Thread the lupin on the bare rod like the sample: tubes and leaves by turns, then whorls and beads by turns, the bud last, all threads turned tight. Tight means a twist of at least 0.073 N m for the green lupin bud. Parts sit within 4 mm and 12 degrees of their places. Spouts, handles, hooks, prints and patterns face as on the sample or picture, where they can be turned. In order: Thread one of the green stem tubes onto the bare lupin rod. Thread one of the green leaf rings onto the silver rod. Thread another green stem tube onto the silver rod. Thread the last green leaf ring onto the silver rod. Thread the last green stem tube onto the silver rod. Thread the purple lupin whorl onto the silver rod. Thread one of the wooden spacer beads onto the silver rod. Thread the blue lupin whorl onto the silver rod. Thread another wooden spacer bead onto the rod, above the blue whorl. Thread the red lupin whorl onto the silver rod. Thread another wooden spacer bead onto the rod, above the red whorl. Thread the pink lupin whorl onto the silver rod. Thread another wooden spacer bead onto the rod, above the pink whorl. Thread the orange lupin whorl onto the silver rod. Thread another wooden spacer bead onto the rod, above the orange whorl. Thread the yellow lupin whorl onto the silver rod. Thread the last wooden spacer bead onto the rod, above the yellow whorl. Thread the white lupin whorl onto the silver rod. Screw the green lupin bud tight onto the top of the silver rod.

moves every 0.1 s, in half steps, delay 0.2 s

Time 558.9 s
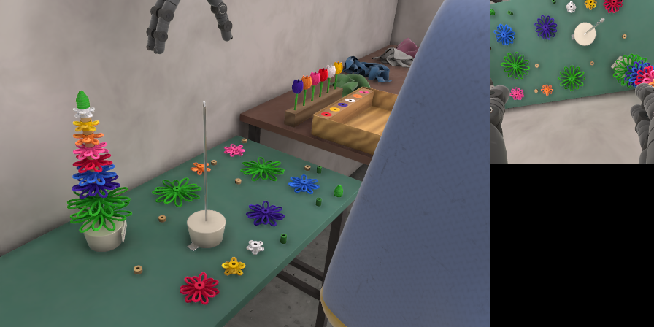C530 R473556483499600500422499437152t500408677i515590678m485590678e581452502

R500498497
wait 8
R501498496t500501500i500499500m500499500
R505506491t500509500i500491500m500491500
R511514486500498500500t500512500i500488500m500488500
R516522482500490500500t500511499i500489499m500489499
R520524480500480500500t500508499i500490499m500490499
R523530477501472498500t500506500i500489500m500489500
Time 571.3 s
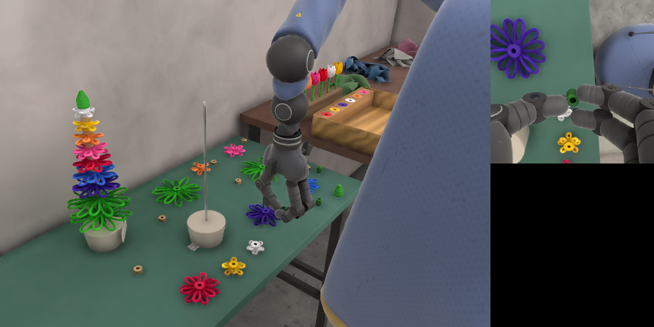C530 R523645451499600500563500422004t500484659i515513661m485509659e568499528

R459396501498538499500t500505497i500493496m500499499e537426475
R453396502498536499500
R450398502500536500500m500499500
R448402503501538498500m500499500e518448473
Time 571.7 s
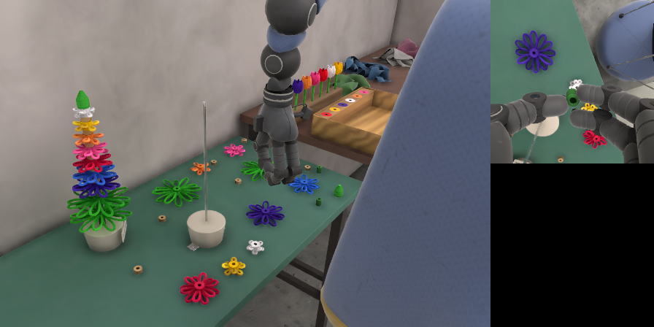C530 R517621451500600500538500408004t500484659i515513661m485508658e576481523

R445404503501538498500e513450470
R442404500500538500500e509456472
R442406500500538500500e505460471
R436410501500536500500e493464470
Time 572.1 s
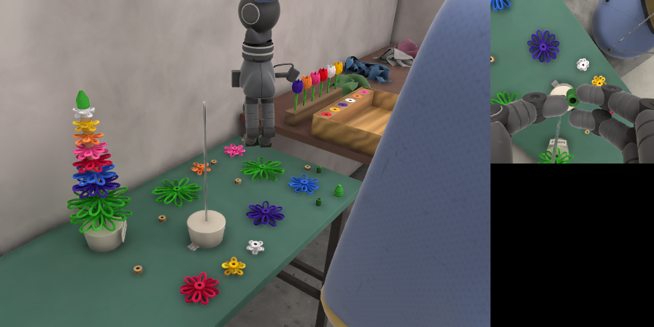C530 R505600452500600500511500401003t500484659i515513660m485507658e581468516

R430418502500534500500e482470468
R425432505500520500500e473476469
R428452508
R445472506
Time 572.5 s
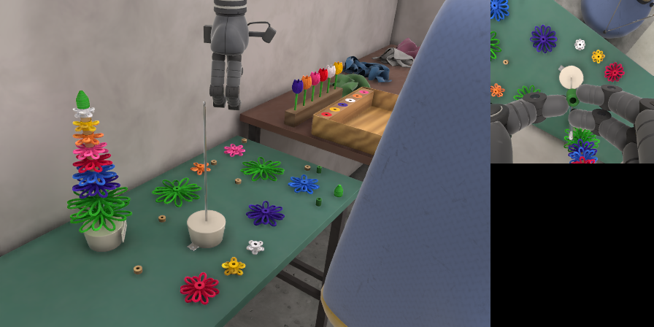C530 R492580453500600500483500401003t500484659i515513660m485507658e579459509

R466486504502500501500
R486494502t500504498
R497496498t500502499i500494497m500502501
hold
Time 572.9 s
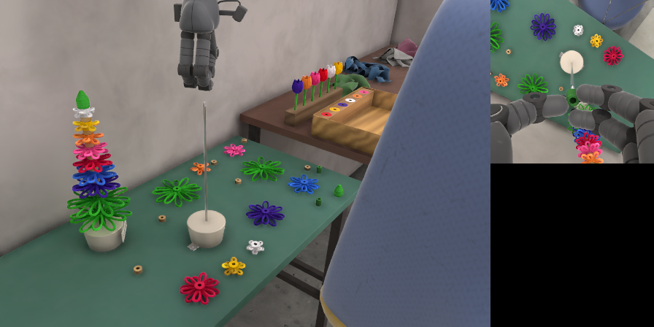C530 R480573455500600499481500402003t500484659i515513660m485507658e574457504

Ri500495497
hold
hold
R501510496
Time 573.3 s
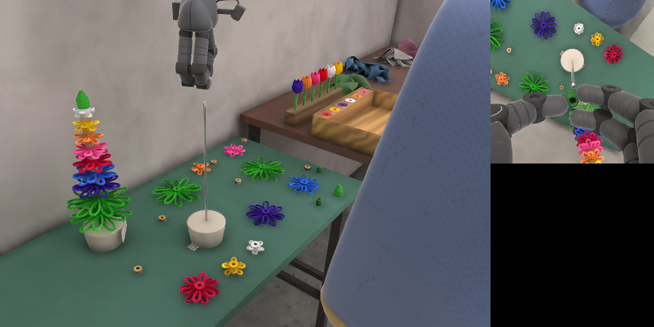C530 R479572455500600500481500402004t500484659i515513660m485508658e573457504

R500520493
R499522494
R500520497
R500516497
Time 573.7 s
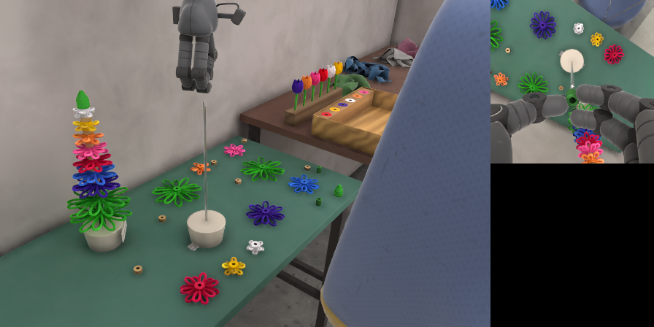C530 R479575454500600500481500402004t500484659i515513660m485508659e572458504

R500510497
R500508497
R500508497
R500504497
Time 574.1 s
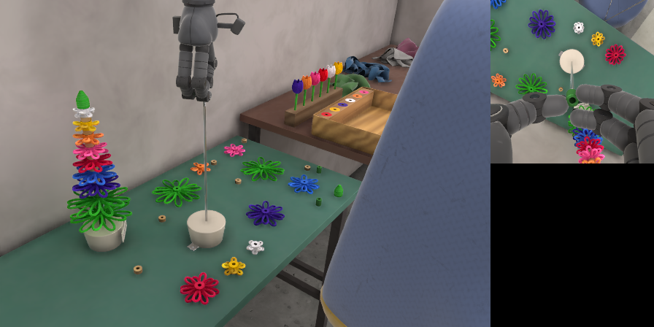C530 R479579454500600500481500402004t500484659i515513660m485508659e571460506

R500500497
hold
hold
R500508497e496502499
R501522498
